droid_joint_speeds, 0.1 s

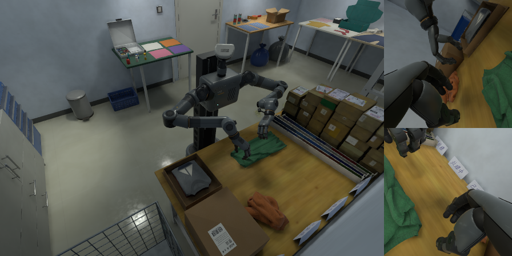R joints 39 82 -40 133 63 -60 40, 531 -186 156, 0 1 -100, 91 42 1, 40, tips 17 19 123, 26 75 125, 6 75 125, -15 75 121. L joints 46 65 -49 136 49 -44 3, 518 16 188, 49 -13 -86, -21 94 -27, 40, tips 17 -19 123, 26 -74 125, 6 -75 124, -15 -75 121. Torso joints 547. Base. Camera 1049 -859 1103, -63 38 -68, 52 85 0

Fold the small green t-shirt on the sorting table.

[0.00, 0.01, 0.00, 0.00, 0.00, 0.00, 0.00, 0.58, 0.000, 0.000, 0.000, 0.000, 0.000, 0.000, 0.000, 0.000, 0.000, 0.000, 0.000, 0.000, 0.12, 0.05, 0.03, 0.10, 0.68, -0.52, 0.42, 0.59, 0.000, 0.000, 0.000, 0.000, 0.000, 0.000, 0.000, 0.000, 0.000, 0.000, 0.000, 0.000, 0.000, 0.000, 0.000, 0.00]
